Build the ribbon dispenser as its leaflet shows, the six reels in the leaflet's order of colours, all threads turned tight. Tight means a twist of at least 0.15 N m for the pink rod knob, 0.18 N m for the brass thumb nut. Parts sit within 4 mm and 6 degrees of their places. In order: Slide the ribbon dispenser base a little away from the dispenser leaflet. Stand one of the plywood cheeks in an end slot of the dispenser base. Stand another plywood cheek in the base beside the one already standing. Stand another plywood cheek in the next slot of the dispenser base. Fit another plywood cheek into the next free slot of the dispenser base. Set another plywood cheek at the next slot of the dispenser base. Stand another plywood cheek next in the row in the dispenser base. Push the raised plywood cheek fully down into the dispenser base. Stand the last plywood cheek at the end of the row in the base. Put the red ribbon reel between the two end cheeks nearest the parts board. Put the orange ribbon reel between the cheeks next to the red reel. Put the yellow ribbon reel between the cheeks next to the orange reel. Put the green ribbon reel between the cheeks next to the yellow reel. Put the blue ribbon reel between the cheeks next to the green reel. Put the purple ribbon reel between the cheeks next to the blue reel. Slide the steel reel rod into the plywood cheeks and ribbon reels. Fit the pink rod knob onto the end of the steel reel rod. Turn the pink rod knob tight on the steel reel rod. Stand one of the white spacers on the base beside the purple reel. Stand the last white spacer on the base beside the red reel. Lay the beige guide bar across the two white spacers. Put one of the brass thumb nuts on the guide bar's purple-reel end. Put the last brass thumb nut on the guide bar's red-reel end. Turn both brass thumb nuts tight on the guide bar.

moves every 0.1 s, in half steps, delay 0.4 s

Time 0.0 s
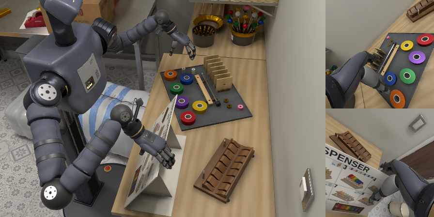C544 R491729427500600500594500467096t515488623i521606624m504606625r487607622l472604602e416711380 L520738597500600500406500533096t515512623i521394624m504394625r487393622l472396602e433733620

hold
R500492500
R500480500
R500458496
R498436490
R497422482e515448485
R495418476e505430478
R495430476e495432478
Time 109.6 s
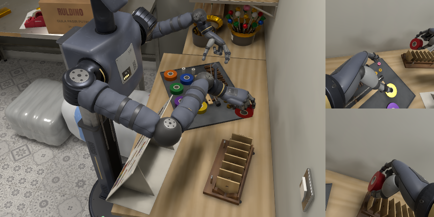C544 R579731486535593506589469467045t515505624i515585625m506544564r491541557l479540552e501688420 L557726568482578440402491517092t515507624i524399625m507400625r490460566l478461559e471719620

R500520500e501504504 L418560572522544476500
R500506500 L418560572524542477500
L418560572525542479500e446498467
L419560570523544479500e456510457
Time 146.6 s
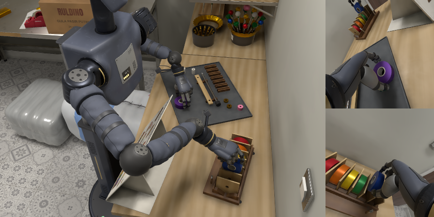C544 R562754438526596495589474463042t515508624i515585625m506545562r490543556l478542550e479684390 L519782558500600500457500590082t515501624i524405625m507404626r490459566l479461560e443712616

R500528500t500512500i500488500 Li499500500m500500499
R500516500502500500500t500504500i500496500 Lt500493500i500502500m500501499r500500499
R500504500t500499500i500501500 Lt501486500i500503500m500503499r500500497l501500498
Rt500498500i500502500 Lt501483500i500507500m500507500
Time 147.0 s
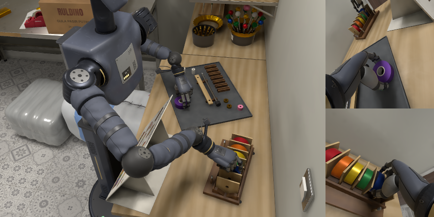C544 R562765438526596495589474463042t515508624i515585625m506545562r490543556l478542550e479691393 L519782558500600500457500590073t515497624i524409625m507409626r490459566l479461560e443713615

Rt500497500i500503500 L500496500t501485500r500500497l501499497
Rt500496500i500504500 L500482500t500485500i499510501m500509500r500500497l501500497
R500498500t500492500i500509500m500499505r500498504l500498504 L502464498500498502500r500500497
R500484500m500499506l500499503 L516438493495490505500i499509500r500500497l500500498
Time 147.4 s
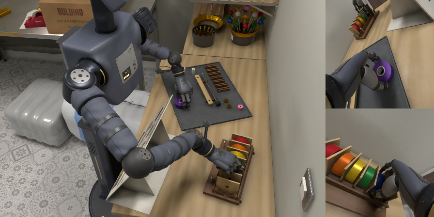C544 R562768438526596496589474463044t515507624i515586625m506545562r490543556l478542550e479693394 L519782558500600500457500590071t515495624i524409625m507409625r490459565l479461559e443713615

R500462500t500495500m500501507r500498507l501498506 L534420487490480510500t501484500r500500497l500500498
R500434502m500500506l501499503e501462486 L555420482484468517500
R502412509500500498500t500497500i500502500m500500505r500500502l500500502e504450484 L569430475479460522500r500499497l500499498
R507404524503498497500t500498500m500499504r500500502l500500502e507450489 L576436472476456523500
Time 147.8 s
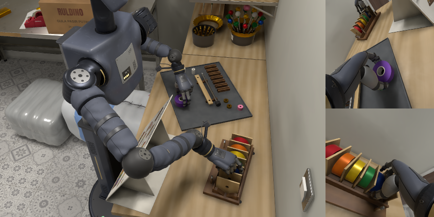C544 R562768438526596496589474463053t515500625i515594625m506544565r490542557l478541552e479693394 L519777557499600499456500590070t515496624i524410626m507410625r490460561l480461555e443712616

R509406543507494495500r500500502e511458498 L576438474476454525500
R511414568512492490500e519470508 L574438473476454525500r499499499l500499499
R515424589515490487500r500500502l501500502e528486521 L572436471476454523500
R518432604518488486500e536494531 L574438472476454523500
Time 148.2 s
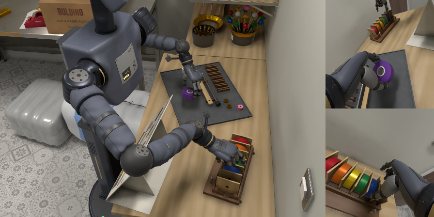C544 R562753439528596496589473462060t515496624i515598625m506544572r490541562l478540556e479686391 L531761552488598485435504576070t515496624i524410625m507411625r490459558l479460553e451716617

R521436607518488486500r500499501e541496538 L574438473476454523500r500499499l500499499
R521440609518488484500r500499501e542498542 L572438473476454523500
R521440609518488484500 L570438473476454523500
R521440609520486484500 L570438471476454523500
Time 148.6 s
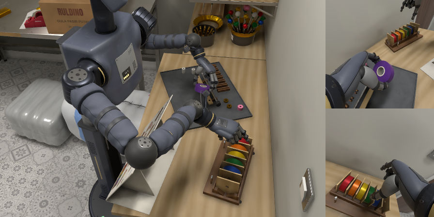C544 R565735455534594507589470466060t515495624i515598625m506543574r490541565l479539559e483680393 L546747546480591462413502550070t515496624i524410625m507411625r490458557l478459552e466725613

R519440607520486484500e538506552 L570440471476456523500
R519442607518488484500e539500556 L570438471476454523500
R521440607518488484500e539502564 L570438471476454523500
R520444605518488486500e533506561 L568440472476456523500
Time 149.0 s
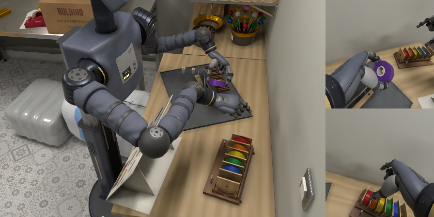C544 R570721479543587522588464469061t515495624i515598625m506543574r490540566l479540559e492679401 L562733539482579441402491519070t515496624i524410625m507411625r490457556l478458551e482730608

R517448596518488486500e530504560 L563444473477458521500
R513460571513492489500 L548456478482466516500
R506474544508494492500 L530470484487478511500
R502488519 L512484490495490505500
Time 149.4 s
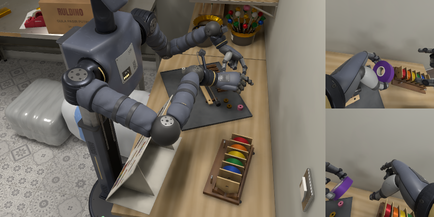C544 R575708503550578538586458472061t515495624i515598625m506543574r490540566l479540559e500680414 L577720532492564424404475489070t515496624i524410625m507411625r490457556l478458551e500732601

L503494497
R500498500 L498498500500500500500
hold
hold
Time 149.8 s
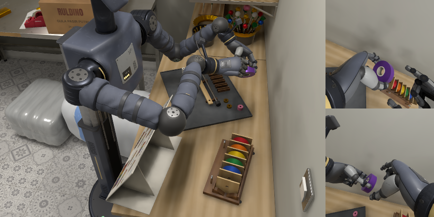C544 R577701517553571547585454474061t515495624i515598625m506543574r490540566l479540559e505681424 L587711528502554416412462473070t515496624i524410625m507411625r490457556l478458551e513731593

L500500500
hold
hold
R505508505
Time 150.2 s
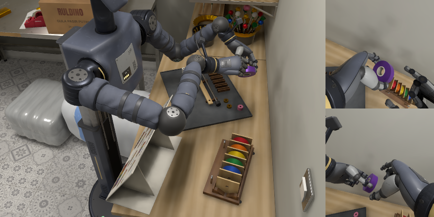C544 R578701517553571547585454473061t515495624i515598625m506543574r490540566l479540559e505681424 L587711528502554416412462473070t515496624i524410625m507411625r490457556l478458551e514731593

R515518514
R524528522
R527532525t500504500i500496500e508512530
R524530522t500505500i500495500
R517524514
R506512508t500504500i500496500
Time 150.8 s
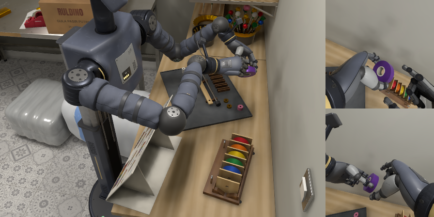C544 R579702518553571547585454474061t515495624i515598625m506543574r490540566l479540559e506682426 L587711528502555416412462473070t515496624i524410625m507411625r490457556l478458551e514731593

R502502502t500504500i500495500
Rt500504500
Rt500504500i500495500
Rt500504500i501500500
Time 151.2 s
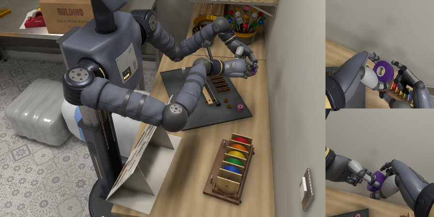C544 R584709523553571547585454474054t515500625i515593625m506543574r490540566l479540559e507685432 L587711528502554416412462473070t515496624i524410625m507411625r490457556l478458551e513731593

Rt500501500 Lt501487500i500506501m500505500
Rt500505500i500494500r500500499 Lt500496500i500502500m500502500
Rt500510500i500488500m500500497r500500497l500500498 Lt500501500i500499500m500499500
Rt501514500i501483500 Lt500502500i500498500m500498500
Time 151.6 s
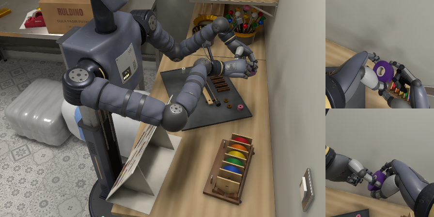C544 R585709523553571547585454473047t515504624i515589625m506543574r490540566l479540559e507685432 L587711528502555416412462473070t515496624i524410625m507411625r490457556l478458551e513731593

Rt501514500i501485500m500500497r500500497l501500497 L500498502t500503500i500497500m500497500
Rt501516499i501484499m500500497r500500497 L499492512t500504500i500496500m500496500
R498502498i501485499m500500497r500500497l501500498 L498482526t500508500i500491500m500491500r500500503l500502504
R499510485m500500497r500500497l500500498 L498470545502502498500i500493500r500501504l500501503
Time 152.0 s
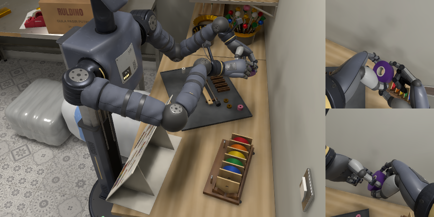C544 R584709523553571547585454473045t515505624i515588625m506543572r490540565l479540558e507685432 L587711528502554416412462473073t515497624i524409625m507409625r490457556l478458551e513731593

R499518467m500500497r500500497l500500498e485526474 L498462553509508496500m500495500r500502507l501502506
R497532442500502502500e475540457 L503466533519516490500r500501504l501500503
R495542421497502503500m500500497r500501497l500501498 L506476508528526484500r500499503l500500503
R492546408495504505500 L507488487535530481500r500500502l500500502
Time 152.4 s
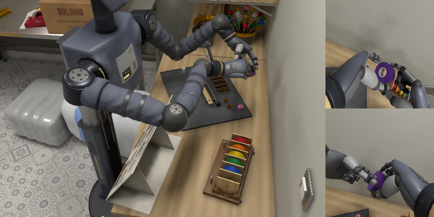C544 R584709523553571547585454474044t515506624i515586625m506544569r490540561l479540556e507685432 L587708532502555416412462473087t514504624i524401625m507402626r490458558l478459553e514730594

R489542403493504505500e465506435 L507492479535530479500r500500502
R482542398490506508500m500501498r499501499l500501498e462494430 L507492479535530481500t501500500
R476538390485510511500e461484428 L506492483533528483500r500500502l501500501
R466532386482512514500e460478432 L503494486523522487500r500501501
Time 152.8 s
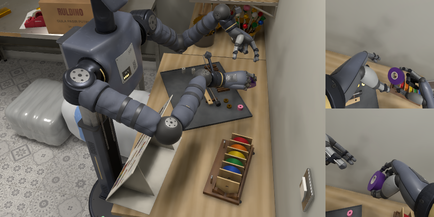C544 R584717510552572545585455473044t515506624i515586625m507544565r491540558l479540553e502691424 L588703538496567426405474481092t514506624i524400625m507400625r490458563l478460557e518723601

R463528383480512518500m500501499r500502499e458470433 L502498490514514491500r500501501
R459522382477514519500e460460440 L501498496507508495500l500501501
R456522384475516521500e461460446
R456518384475516521500e458464450 L498500500
